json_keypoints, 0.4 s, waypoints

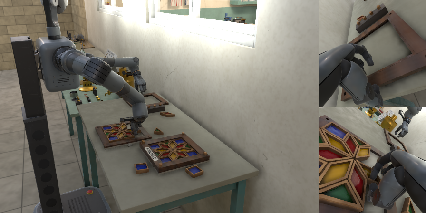R 360 -265 837, 2 17 -99, 26 95 17, 0, tips 17 35 108, 25 57 108, 6 45 64, -13 42 57. L 628 294 847, 1 -2 -100, -14 99 -2, 28, tips 17 -16 108, 27 -77 109, 6 -44 75, -13 -40 67. Base. Camera -137 -1606 1547, 41 84 -37, 90 -44 -2
{"right": {"points": [357.4, -284.9, 955.5, 357.5, -274.0, 835.6, 362.7, -255.0, 839.0], "thumb": [16.7, 34.5, 107.6], "index": [24.9, 56.9, 108.4], "middle": [5.6, 44.5, 63.9], "ring": [-13.4, 41.7, 57.0]}, "left": {"points": [627.1, 297.1, 967.4, 624.8, 317.8, 846.9, 631.4, 270.6, 848.0], "thumb": [16.9, -16.0, 107.9], "index": [26.7, -76.7, 108.7], "middle": [5.6, -43.7, 74.6], "ring": [-13.1, -40.2, 66.7]}, "base": [0.0, 0.0, 0.000]}

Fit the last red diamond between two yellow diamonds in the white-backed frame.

{"right": {"points": [367.2, -280.2, 977.8, 367.1, -271.1, 857.5, 373.5, -248.8, 861.5], "thumb": [16.8, 32.9, 107.6], "index": [24.7, 60.3, 108.5], "middle": [5.6, 43.3, 71.4], "ring": [-13.4, 40.0, 62.9]}, "left": {"points": [627.1, 297.2, 967.5, 624.8, 317.7, 846.9, 631.4, 270.8, 848.1], "thumb": [17.0, -15.8, 108.0], "index": [26.3, -76.5, 108.7], "middle": [5.6, -43.7, 74.7], "ring": [-13.3, -40.1, 66.2]}}
